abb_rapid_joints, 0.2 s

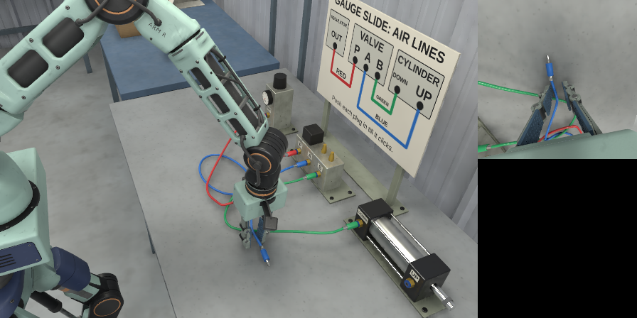R joints 0 49 -22 100 36 41 40, 510 -113 24, -1 12 -99, -100 -8 0, 26. Torso joints 380. Base. Camera 255 -661 760, 29 71 -64, 93 -37 0
MoveAbsJ [0.4,49.1,-22.0,100.4,36.4,41.3,40.3], vmax, fine, tool0;
g_MoveTo 26.1;
Set_torso [380.4];
Set_base [0.0,0.0,0.0];

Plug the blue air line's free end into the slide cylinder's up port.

MoveAbsJ [-0.6,47.7,-22.8,101.2,35.8,41.3,40.9], vmax, fine, tool0;
g_MoveTo 40.1;
